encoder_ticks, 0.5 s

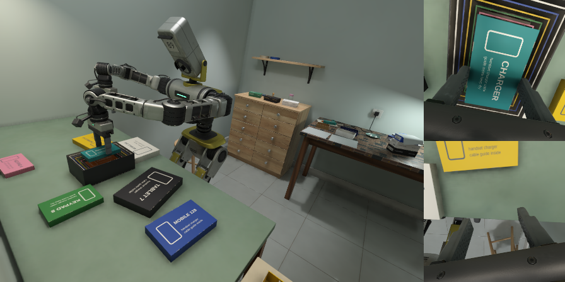R joints 110 70 -95 117 102 -99 27, 369 -299 163, 0 0 -100, 34 -94 0, 66. L joints 91 6 -86 61 89 -96 60, 523 12 106, -2 2 -100, 7 -100 -2, 71. Torso joints 333. Base. Camera 801 812 526, -70 -58 -41, -67 73 11
3294,2847,963,3379,3209,926,2360,66,3083,2114,1074,2743,3061,955,2726,71,333,0,0,2048

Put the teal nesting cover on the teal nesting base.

3294,2847,963,3379,3209,926,2360,66,3062,2078,1059,2681,3052,949,2702,71,333,0,0,2048
